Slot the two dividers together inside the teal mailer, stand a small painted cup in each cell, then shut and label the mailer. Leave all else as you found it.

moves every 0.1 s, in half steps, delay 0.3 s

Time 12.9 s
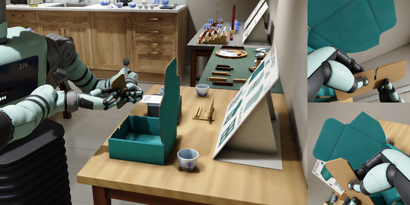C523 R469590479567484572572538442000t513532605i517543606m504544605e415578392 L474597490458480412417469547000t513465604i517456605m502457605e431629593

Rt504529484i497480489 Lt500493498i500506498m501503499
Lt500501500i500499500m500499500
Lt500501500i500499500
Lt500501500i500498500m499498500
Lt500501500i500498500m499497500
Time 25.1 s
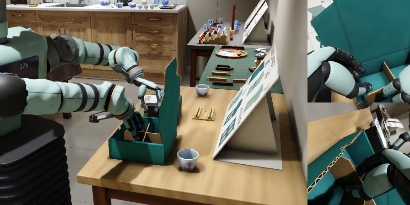C523 R485625478531595501524491597018t512524605i518555606m504555605e422564402 L495612494500586448401506510023t513478604i518443606m504443605e467593591

R480436474515522500500t500482500i500517500m500517500 L554482586524514504500t500512500
R479452460518530501500t500481500i500518500m500518500 L562480580524514502500
R475464446518532501500 L569480576523512498500e492480506
R467472436518532501500 L575480571524510496500e507488496
R463476426518532501500 L580482566522508495500e518488488
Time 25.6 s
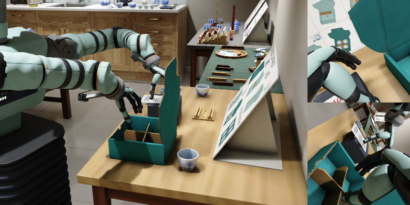C523 R481607474532595505538483591052t512508605i518572606m503572605e417550397 L507609517490594466403498523070t513502605i518419606m504419605e457574604

R459482419518532501500 L584482559520504493500e525494482
R459484413518530501500 L587480554521502489500
R458486408518530501500 L589480548521502489500
R456488406516532500500 L590482544520500489500
R454490405516532500500 L578486535515500489500
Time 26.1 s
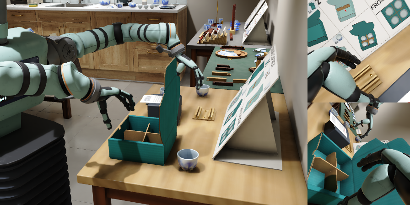C523 R472601455535593511563468571072t512497605i518581606m503582605e399547380 L530605535491599486405496530072t513503605i518418606m504418605e459569603

R455490404516532500500 L558490523513498491500
R455488402518532501500 L534494511
R455488402518532501500 L514496502
R457488404516532500500 L501496498503500497500
R458488406516532500500
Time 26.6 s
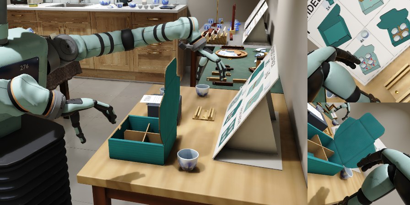C523 R461598429540591515580458543072t512497605i518581606m503582605e372553367 L551602546498600498404499529072t513503605i518418606m504418605e469574594

R460486409518532501500
R460484413518532501500
R466484425514528502500
R473486443510522501500
R484490465506514500500
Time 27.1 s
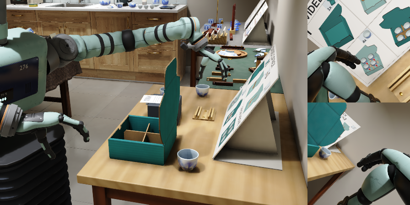C523 R450594403545588518588453509072t512497605i518581606m503582605e344552367 L552601546500600500404500529072t513503605i518418606m504418605e470575593

R493494486
R497498497500502500500
R498498499
L498496501
hold
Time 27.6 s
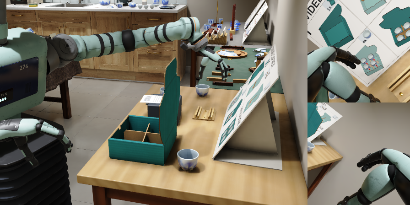C523 R445592392547586518588453493072t512497605i518581606m503582605e334550370 L552602546500600500404500529072t513503605i518418606m504418605e470575593

hold
L499496504
hold
hold
hold
B502504501
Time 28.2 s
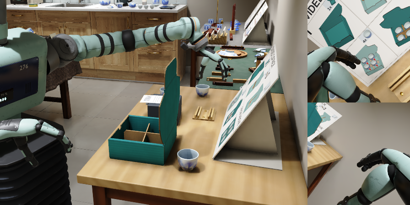C523 R445592392547586517588453493072t512497605i518581606m503582605e334550370 L552601546500600500404500529072t513503605i518418606m504418605e470575593

B507515502
B513528504
B518539506
B521546507
B521546507
B518539507
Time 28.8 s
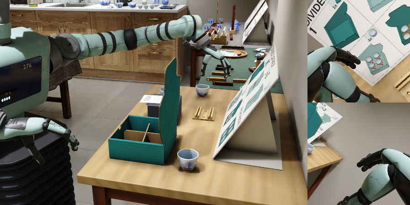C523 R450592395548586518588453493072t512497605i518581606m503582605e340550374 L556600550501600500404500529072t513503605i518418606m504418605e475575597

B513528505
B506513502
R488498492
hold
hold
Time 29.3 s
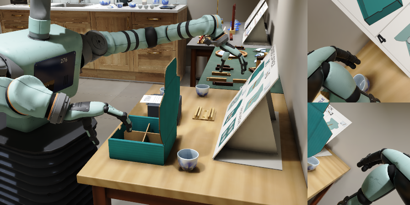C523 R475592414546587518588454496072t512497605i518581606m503582605e362550388 L576603571499600499404499526072t513503605i518418606m504418605e491575614

hold
hold
hold
hold
hold
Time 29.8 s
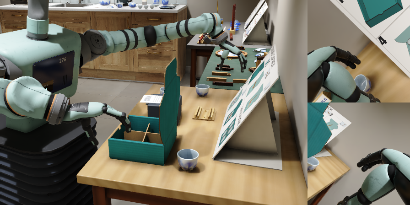C523 R473592413547586519588453496072t512497605i518581606m503582605e363550388 L575601570500600500404500526072t513503605i518418606m504418605e492575615

hold
E499501
E485517
E461546
E434577
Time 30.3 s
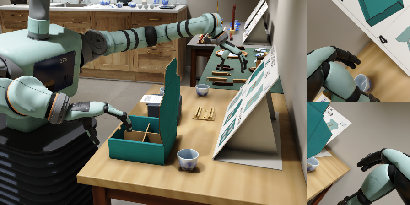C523 R474592413547586519588453496072t512497605i518581606m503582605e363550388 L576601571500600500404500526072t513503605i518418606m504418605e492575615

E417596
E418595
E438572
hold
hold
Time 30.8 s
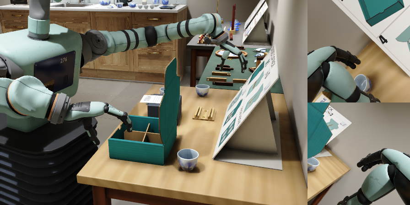C523 R474592414547586519588453496072t512497605i518581606m503582605e363550388 L576601571500600500404500526072t513503605i518418606m504418605e492575615

hold
hold
hold
hold
hold
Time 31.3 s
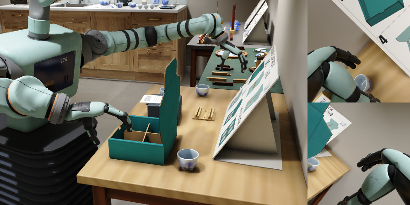C523 R474592414547586519588453496072t512497605i518581606m503582605e363550388 L576601571500600500404500526072t513503605i518418606m504418605e492575615

Li499500500m500501500
Lt500502500i498498500m500510499
Lt500505499i497495499m500534486
Lt500506499i496494498m501540470
Lt500506499i496495498m502532460
Li498497499
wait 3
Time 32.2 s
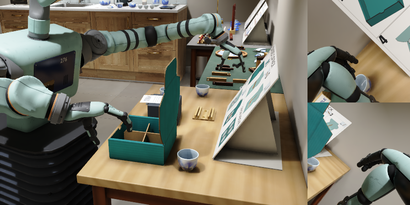C523 R474592414547586519588453496072t512497605i518581606m503582605e363550388 L576601571500600500404500526061t513508604i514413604m504455585e492575615

Rm500499500
Rt501499500i499503500m500488498
Rt500496499i497505499m500466485
Rt500494499i496506498m501460470
Rt500494498i496505498m502469461
hold
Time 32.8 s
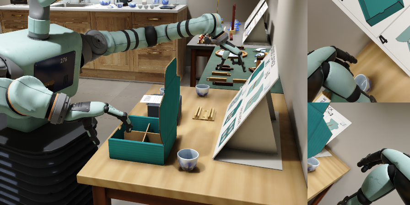C523 R474592414547586519588453496070t513496605i517583606m503575604e363550388 L576601571500600500404500526061t513511603i513411604m505463563e492575615

Rt500498500
Rm500499495
hold
hold
hold
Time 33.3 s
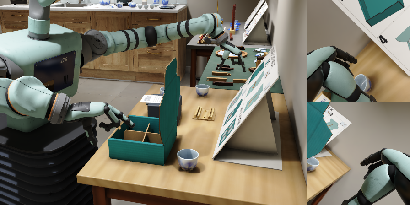C523 R474592414547586519588453496061t513490603i513589604m505537564e363550388 L576601571500600500404500526061t513511603i513411604m505463563e492575615

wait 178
Rt500507502i500493502 L516504512t500496501i499507501
Rt500510503i500489503m500500499 L536512524t500495501
Rt500506501i500493501m501500500 L556522535t500494501i500506501
Rt500505501i500495501 L570530543t500495501i500504501
Rt500509501i500491501m500500498 L565548538t500497500i500501500
Rt500498500i500501500m499500500 L549562528
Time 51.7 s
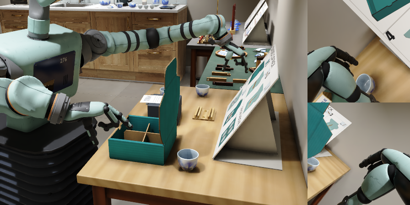C523 R474592414547586519588453496051t512496605i513582606m505537562e363550388 L581604574499600500404499526054t513507604i512418605m505463563e494577613

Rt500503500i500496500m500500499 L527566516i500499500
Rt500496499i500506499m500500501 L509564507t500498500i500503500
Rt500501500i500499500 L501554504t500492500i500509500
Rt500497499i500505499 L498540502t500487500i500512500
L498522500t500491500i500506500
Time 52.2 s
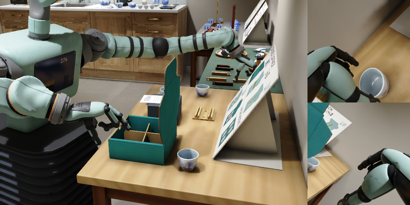C523 R474592413547586519588453496044t513500606i513577606m505537561e363550388 L595619582499600499404499526049t513503604i512419605m505463563e501585601

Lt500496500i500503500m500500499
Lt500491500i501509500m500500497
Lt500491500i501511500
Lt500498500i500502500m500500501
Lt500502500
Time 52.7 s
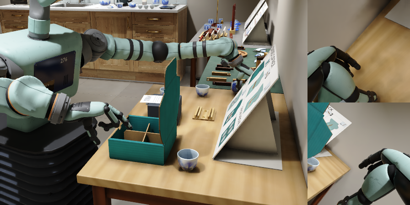C523 R474592414547586519588453496049t513498605i513582605m505537562e363550388 L595627582500600500404500526033t513492604i512429605m505463562e501589600

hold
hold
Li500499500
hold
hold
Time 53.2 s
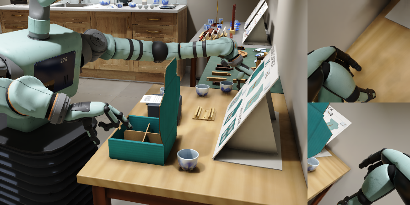C523 R474592414547586519588453496049t513497605i513582605m505537562e363550388 L595627582500600500404500526028t513489605i513433605m505463563e501589600

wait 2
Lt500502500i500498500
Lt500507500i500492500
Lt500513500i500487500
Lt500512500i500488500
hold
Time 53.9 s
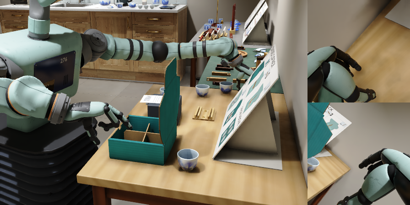C523 R474592414547586519588453496049t513497605i513582605m505537562e363550388 L595627582500600500404500526029t513489605i513433605m505463563e501589600

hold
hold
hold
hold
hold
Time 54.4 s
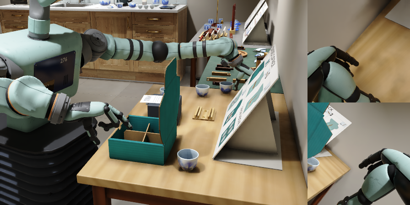C523 R474592414547586519588453496049t513497605i513582605m505537562e363550388 L595627582500600500404500526050t513503605i513418605m505463563e501589600

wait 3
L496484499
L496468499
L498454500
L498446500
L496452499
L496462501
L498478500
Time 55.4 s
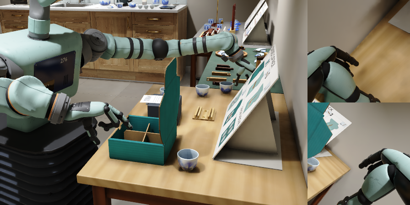C523 R474592414547586519588453496049t513497605i513582605m505537562e363550388 L595620582500600500403500526050t513503605i513418605m505463563e501587601

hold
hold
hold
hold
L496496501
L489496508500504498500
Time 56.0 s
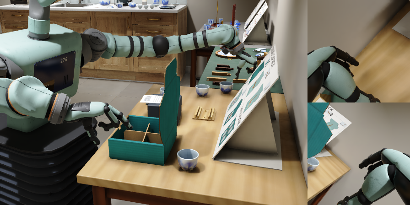C523 R474592414547586519588453496049t513497605i513582605m505537562e363550388 L595614582500600500404500526050t513503605i513418605m505463563e502584601

L475496520500512498500
L457494535502522500500
L443492548502530500500
L439492550500534500500
L445494547498536500500
L456498540500536502500
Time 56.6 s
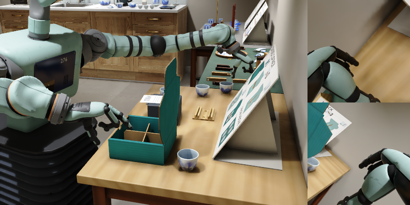C523 R474592413547586519588453496049t513497605i513582605m505537562e363550388 L590614586501600501406500535049t512503605i513418605m505463563e498584607

L468506527500536502500
L479522518498530502500
L487544510498520502500
L493554505500510502500t500495500i500505500
L494548503t500490500i500510500
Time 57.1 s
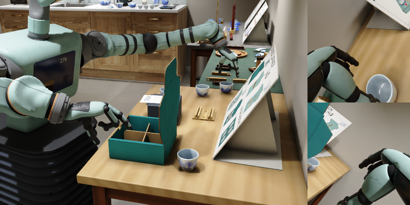C523 R474592414547586519588453496049t513497605i513582605m505537562e363550388 L578614597501600500423501563049t512503605i513418605m505463563e490584616

L496532501t500489500i500511500
L496514499t500496500i500501500
Lt500496500i500504500m500500499
Lt501490500i501510500m500500497
L498496500t501484499i501517499
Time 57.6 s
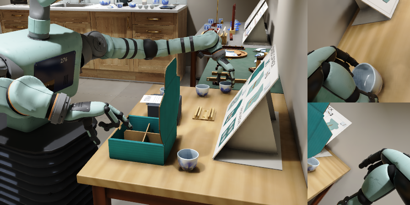C523 R474592414547586519588453496049t513497605i513582605m505537562e363550388 L576627599500600500429500571038t512495605i513427605m505463563e489590615

Li501515499m500500497
Lt501483498i501517498m500500497
hold
Lm500500497
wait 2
Lm500500498
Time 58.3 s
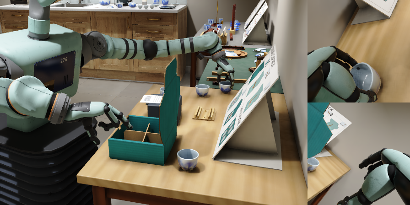C523 R474592414547586519588453496049t513497605i513582605m505537562e363550388 L576627599500600500429500570034t513493605i513429606m505463558e489590615

hold
L498496498
Lm500500498
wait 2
R512500502496490503500 L496476499
R531504505491480508500 L495454497
R544506507487474508500 L492434491500504500500
R548506508487470508500 L483420484500508500500
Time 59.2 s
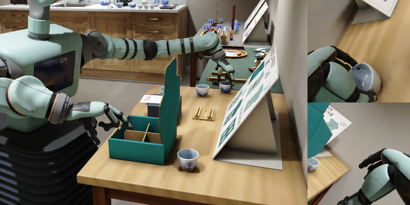C523 R474592414547586519588453496049t513497605i513582605m505537562e363550388 L576627599500600500429500570034t513493604i513429605m505463553e489590615

R550506510485466510500 L466416467500512500500
R551506512485466510500 L449420449498516500500
R551506512487466508500 L437432437498516500500
R550506510487466508500 L430444430498516500500
R551506512485468510500 L427452427498514502500
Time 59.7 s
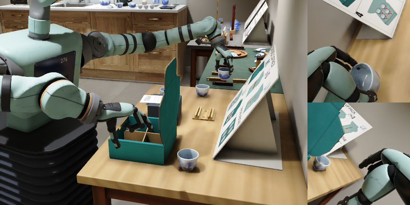C523 R487595416532593519589463527049t513497605i513582605m505537562e380552384 L572608593501600500434500575034t513493604i513429605m505463553e488582618

R551508512485468510500 L425458425498514502500
R551508512485468508500 L425464423498512500500
R551506512485468508500 L424468421498512500500
R550506510485468510500 L424470419498510502500
R550506510485468510500 L424474419498510502500
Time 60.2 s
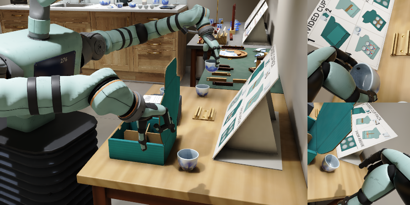C523 R501598419517597515578477558049t513497605i513582605m505537562e402559385 L554595574501600501445500583034t513493604i513429605m505463553e481574625

R553506512485468508500 L424476417498510502500
R551506512485468508500e598520569 L426476417496510503500
R540506510487474508500e584522569 L427478415496510501500
R530506507489482506500e567516562 L430480416498510500500
R515502504492490503500e539508540 L438482429498508502500e470344462
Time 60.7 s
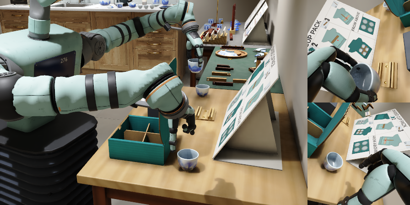C523 R516601422504600506557493582049t513497605i513582605m505537562e428562396 L534589551501600501452499588034t513493604i513429605m505463553e479567626

L450484441e458348452
L454486443496504499500e475398447
L450486431498508498500e490424441
L446486418498508500500e499432429
L442486408498508502500e510448427
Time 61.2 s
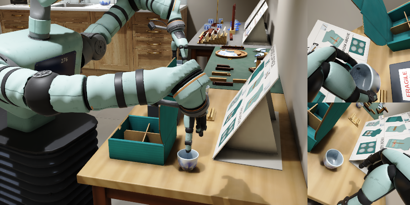C523 R522602423499600500546500589049t513497605i513582605m505537562e441565408 L519585531500600501458499591034t513493604i513429605m505463553e474537617

L442486404498508500500e520462426
L446484403496508501500e524474425
L452484404496510501500e528482423
L463488421496508501500t499483498m500499500e526492435
L474490441496506501500e523500454
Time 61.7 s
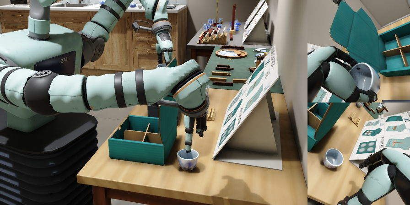C523 R522602423499600500547500589049t513497605i513582605m505537562e441565408 L505582508501600502464499593034t513493604i513429605m505463553e474520599

L487492468e516506473
hold
Lt502483498
hold
hold
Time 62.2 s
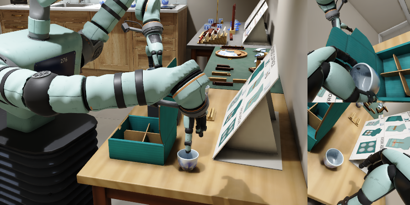C523 R522602423499600500547500589049t513497605i513582605m505537562e441565408 L498580492500600501469499595034t511493604i513429605m505462553e479517584

hold
L498498500
hold
L498498502
hold
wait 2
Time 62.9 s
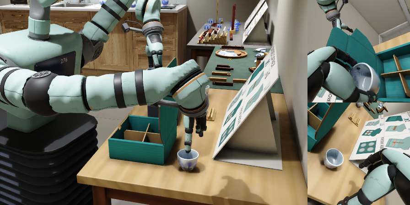C523 R522602423500600500547500588049t513497605i513582605m505537562e441565408 L498580492500600500470500595034t512493604i513429605m505462553e479518585

B496497508
B488490525
B479482541
B474477552
B473475554
B476478548
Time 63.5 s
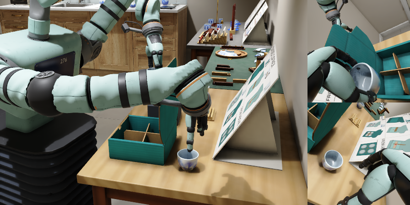C523 R523603425499600500545500589049t513497605i513582605m505537562e442565409 L498581494500600500468500595034t512493604i513429605m505462553e474518587

B483485534
B493494515
R508502504500500500500
hold
hold
